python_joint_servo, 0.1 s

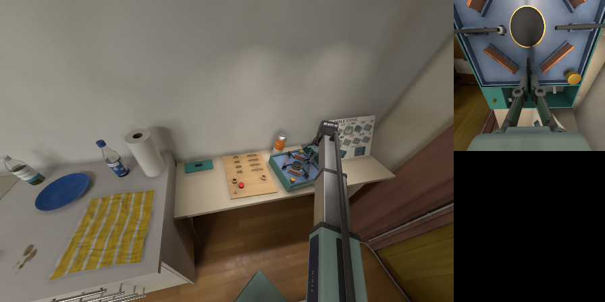R joints -25 94 190 190 0 -94 51, 811 349 110, 0 -1 -100, 45 89 -1, 4. Torso joints 596. Base. Camera 10 231 789, 48 53 -70, 74 -67 0
arm.servo_j([-0.431, 1.632, 0.190, 0.190, -0.006, -1.636, 0.897])
arm.gripper.move(0.004)
torso.move(0.596)
base.move(0.000, 0.000, 0.000)

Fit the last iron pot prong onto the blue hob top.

arm.servo_j([-0.431, 1.624, 0.190, 0.190, -0.006, -1.628, 0.897])
arm.gripper.move(0.000)
